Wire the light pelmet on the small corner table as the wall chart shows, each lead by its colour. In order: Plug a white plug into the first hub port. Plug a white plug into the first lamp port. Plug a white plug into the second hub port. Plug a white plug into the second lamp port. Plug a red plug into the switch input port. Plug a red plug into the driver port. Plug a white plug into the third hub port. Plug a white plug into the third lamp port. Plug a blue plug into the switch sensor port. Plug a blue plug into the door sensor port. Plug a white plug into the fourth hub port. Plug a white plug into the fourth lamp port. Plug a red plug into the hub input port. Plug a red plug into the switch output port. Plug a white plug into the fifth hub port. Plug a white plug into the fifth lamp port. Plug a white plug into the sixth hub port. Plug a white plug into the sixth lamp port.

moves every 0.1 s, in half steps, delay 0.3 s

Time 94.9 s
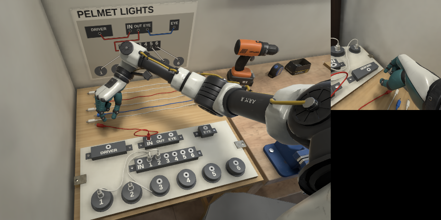C548 R459642369491593463429468438010t515529625i515565625m506544574r490540566l478539559e544601357

hold
hold
hold
hold
R501498498504496505500
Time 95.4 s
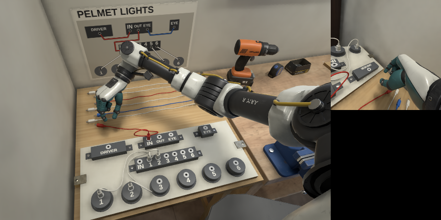C548 R459642369491592463428468438010t515529625i515565625m506544574r490540566l478539559e543601356

R496502502509492511500
R492506504516486519500
R490508507521484522500
R488510506524482525500
R488510506524480525500
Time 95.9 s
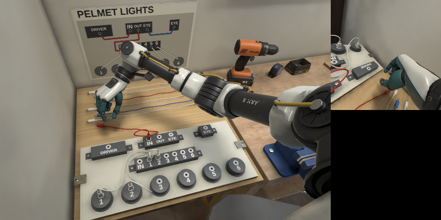C548 R459642369487593466432467434010t515529625i515565625m506544574r490540566l478539559e543601356

R489512505523480526500
R490512507523480526500
R490514507524482525500
R490512507526480526500
R490514507526480526500
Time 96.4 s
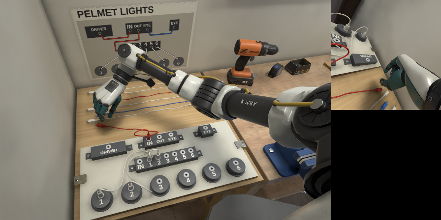C548 R455646372471594482452469418010t515529625i515565625m506544574r490540566l478539559e541602355

R488514506523480526500
R489514505523482526500
R491514506524482525500
R494512505523482523500
R492512504521482522500
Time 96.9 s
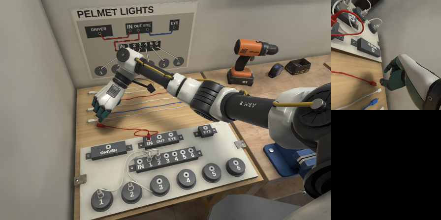C548 R451650375453588494473479406010t515529625i515565625m506544574r490540566l478539559e540603353

R493508503517486517500
R496506502512490514500
R500502500509494509500
R501500498505496506500
hold
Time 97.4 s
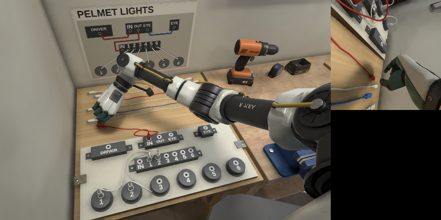C548 R448654377438579501489492401010t515529625i515565625m506544574r490540566l478539559e539604352

hold
hold
R498514499
R493530500500498500500
R493542500
R496542499
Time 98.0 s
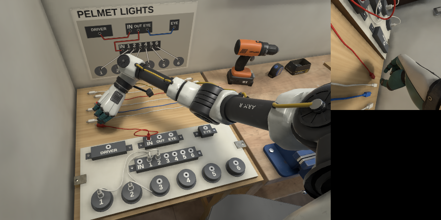C548 R448654378435576502491495400010t515529625i515565625m506544574r490540566l478539559e539604352

R500536497
R501522496
R502506497
hold
hold
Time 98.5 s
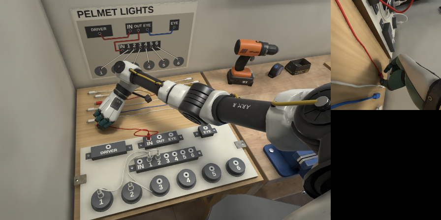C548 R446664378435576501492495400010t515529625i515565625m506544574r490540566l478539559e531602349

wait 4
R503494495
hold
hold
hold
R502496497t500506500i500497501
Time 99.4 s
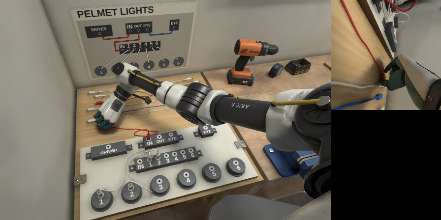C548 R446666378435576501492495400010t515529625i515565625m506544574r490540566l478539559e530602349

R501498496
R501498496t500506500i501495500
Rt500506500i501493500
Rt501506500i501493500
Rt501503499i500497499
Rt501507497i501493497m500500499r500500499l501500499
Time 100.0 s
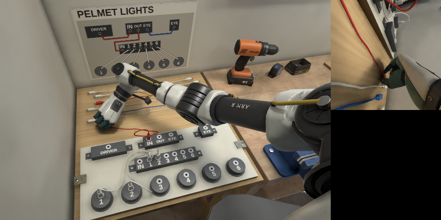C548 R446666378435576501492495400002t514535625i516561626m506544574r490540566l478539559e529602349

Rt502511496i502490496m500500497r500500497l501500497
Rt501507498i501494498
R502484497t501506498i500495498m500500497r500500497l500500497
R501462498500502497500m500500497r500500497
R501446496494506491500m500500497l500501498
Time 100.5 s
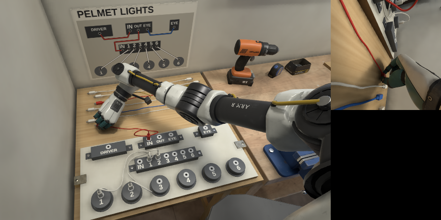C548 R446666378435576501492495400000t514536625i516559626m506544572r490540564l479539557e529602349

R505444486484512484500m500500497r500501498
R506452477477516477500
R509464474476518475500
R507472473477518474500
R509478474477520474500
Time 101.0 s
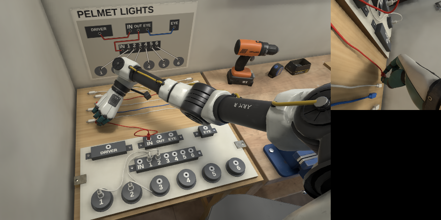C548 R446658377440580500488491401000t514536624i516559625m506544568r490540560l479540554e533603350

R509480474477520474500
R510482473474520474500
R510482473476518475500
R509482474477518474500
R510482475477518474500
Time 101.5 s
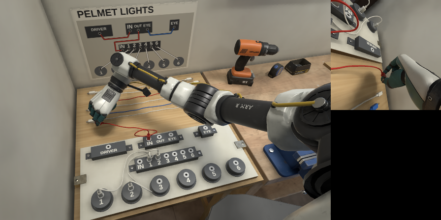C548 R449652371460591490466475409000t514536624i516559625m507544567r490541560l479540554e535604351

R509484477477520474500
R511486478477520474500
R511486478477520474500
R512486477477518474500
R512486477480518473500
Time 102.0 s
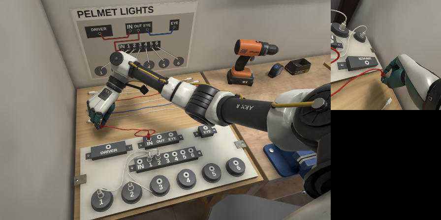C548 R451649365479595476445468423000t514536624i516559625m507544567r490541560l479540554e536605351

R511486478478518472500
R512488479477518474500
R511488478477520474500
R511490478478520472500
R510490480478518472500
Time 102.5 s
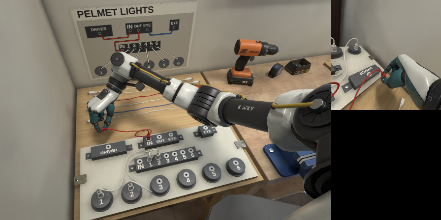C548 R454647360494592461428469437000t514536624i516559625m507544567r490541560l479540554e538605351

R510492480477518474500
R510494480477520474500
R510496483480520473500
R509498484480518473500
R508502489480518476500
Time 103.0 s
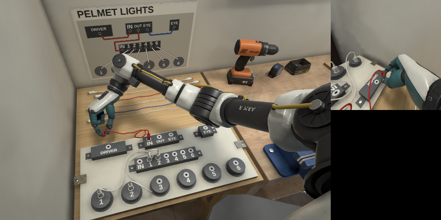C548 R457645354508581442412478458000t514536624i516559625m507544567r490541560l479540554e540607351

R506504492484516478500
R505504493487512483500
R503502495491508489500
R503500495495506494500
R502498497498504496500
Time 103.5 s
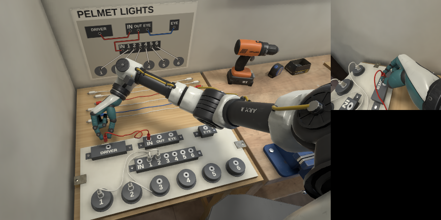C548 R459645351514568428404492475000t514536624i516559625m507544567r490541560l479540554e542608350

hold
hold
hold
hold
hold
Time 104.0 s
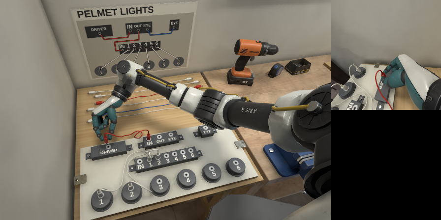C548 R459646350514565425402496478000t514536624i516559625m507544567r490541560l479540554e543608350

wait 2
R501510498
R501522498
R501526498
R501522498
R501516498
R502510497
R502502497i501494498
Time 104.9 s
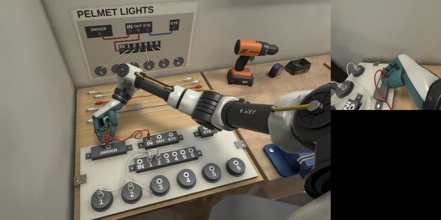C548 R459650351514565425402496478000t514536624i516559625m507544567r490541560l479540554e541609349

Ri501495499
Ri501494498m500500499r500501499l500500499
Rt500508498i501492498
Rt500509497i501491497m500500498r500501498l500501498
Rt501516494i503484494
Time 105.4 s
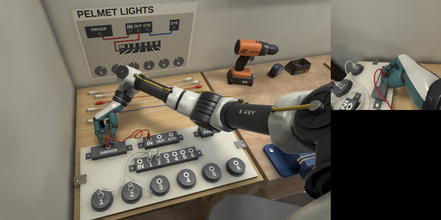C548 R459652351514565425402496478000t515537624i516559626m507544567r490541559l479541554e540609348

Rt502525489i505476489
R502500497t503528487i505472486m500501498
R502502497t502525489i505474488r499501499l500500499
R502502497t503528487i506472486
R502504497m500500499r500501499
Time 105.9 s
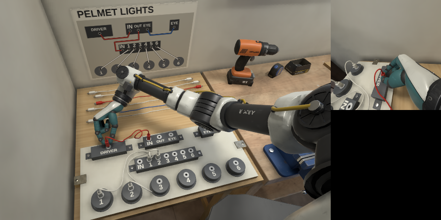C548 R459652351514565425402496478000t515538624i516558625m507544565r490542558l478541552e540609348

R502504497
Rr500500499
hold
hold
R505506496
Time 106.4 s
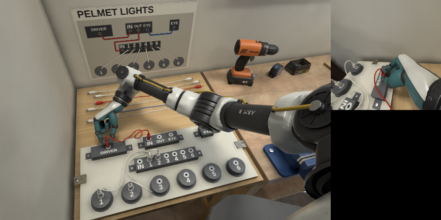C548 R459653351514565425402496478000t516538624i516558625m507545563r490543556l478541551e539609348

R506510495
R506514495
R506516495t502527487
R508516496
R508516496
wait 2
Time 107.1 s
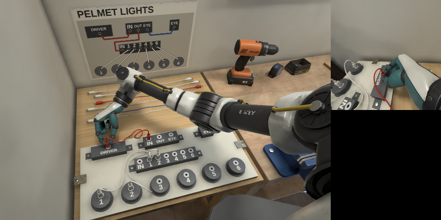C548 R459654351513565425402495479000t516538624i516559625m507545563r490543556l478541551e539609348

R503504495t500520492i504478491
R499498494t500507498i501492498
R499496494t500499500i500501500
R501494496t500497500i499503500
Rt500496500i499505500
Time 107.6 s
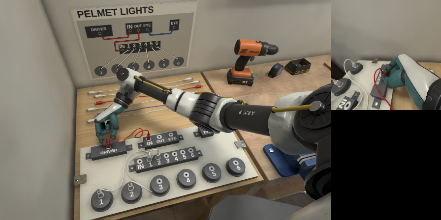C548 R459654351513565425402495479000t516538624i516559625m507545563r490543556l478541551e539609348

hold
Rt500496500i499501500m500500502r500499501l500499501
Rt500497500m500501504r500500503l500499504
Rt500497500m500499507r500499504l500499503
R499488504i500500499m500499504r500498507l501499505
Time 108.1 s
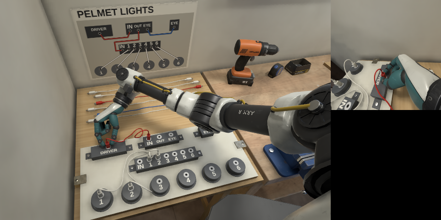C548 R459654351514565425402496478006t515533624i515564626m507545563r490543556l478541551e539609348

R497472515m500498505l501499504
R493452530507502497500m500499504r500499505l501499504
R493434541515506493500r500500502
R493436544523510489500m499500502r500500501
R496450537528514488500
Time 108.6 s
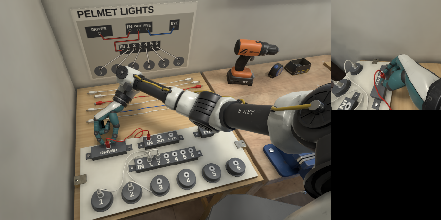C548 R459651353514565425402496479009t515530624i515564625m507543571r490540564l478539558e538607349

R500470532529516487500
R505484531532518486500m500501501
R510494534531518488500
R516498536531518488500
R520502537529518487500
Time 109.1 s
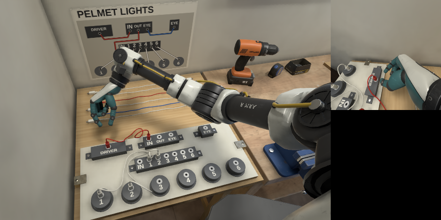C548 R457641363514578439401509490009t515530624i515564625m506543574r490540566l479539559e542605353

R522504538531518488500
R523506536531518488500
R525508537531518488500
R524508532527516490500
R521506525521512491500
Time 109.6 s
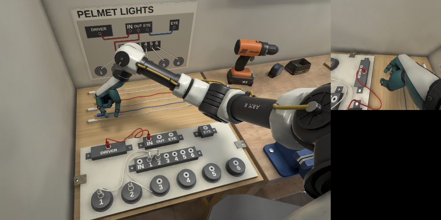C548 R461642373515589457402520507009t515530624i515564625m506544574r490540566l479539559e547605354

R514500515513508495500
R507498505507504497500
hold
hold
hold
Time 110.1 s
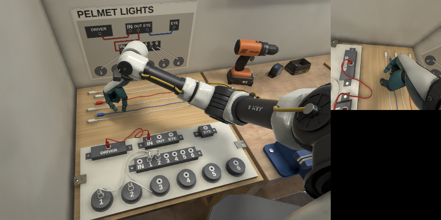C548 R466644381518595473406525524009t515530624i515564625m506544574r490540566l479539559e551607354

B499501495
B495504482
B491508464
B487512449
B485514441
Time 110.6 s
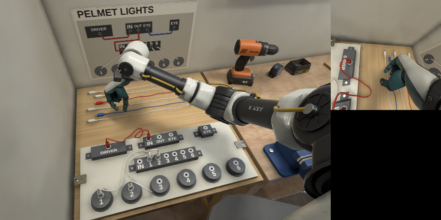C548 R467644383518595474407525526009t515530624i515564625m506544574r490540566l479539559e551607354

B485513441
B487511449
B491508464
R494502504 B496504482
hold
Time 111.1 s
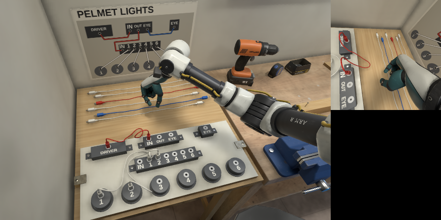C548 R504644389512595471414524544009t515530624i515564625m506544574r490540566l479539559e580607344

hold
hold
hold
hold
hold
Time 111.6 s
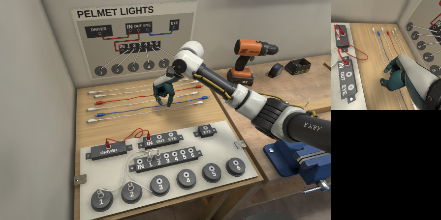C548 R508645391511595470415525547009t515530624i515564625m506544574r490540566l479539559e583607342

hold
hold
R507500505506504496500
R516504513512508492500
R531506521520514486500
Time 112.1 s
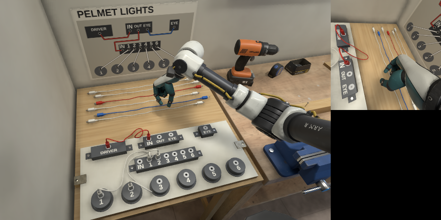C548 R508644390511595471415525547009t515530624i515564625m506544574r490540566l479539559e583607342

R539508526526518482500
R545510528529520481500
R545512528529520481500
R547512529530522479500
R547512529530522479500
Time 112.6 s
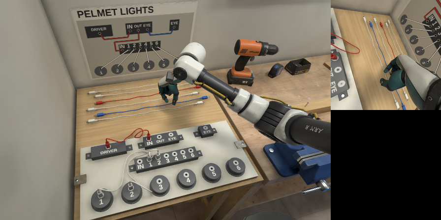C548 R514646396518597483423525559009t515530624i515564625m506544574r490540566l479539559e585609341

R547512527531522480500
R548512525531520480500
R549512523531520480500
R546510524529520481500
R545510522529520481500
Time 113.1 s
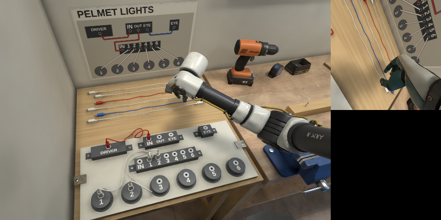C548 R527650404533594502440519577009t515530624i515564625m506544574r490540566l479539559e588613336

R543510521531520482500
R542510519529520481500
R537508515526518482500
R528506511523514485500
R521504506517510489500
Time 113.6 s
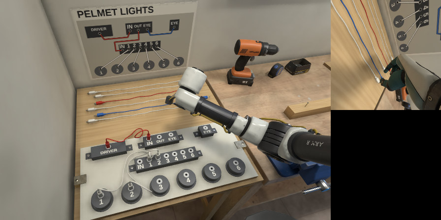C548 R539653411549585518456506590009t515530624i515564625m506544574r490540566l479539559e588618331

R514500503511508494500
R506498500506504496500
R503498499
hold
hold
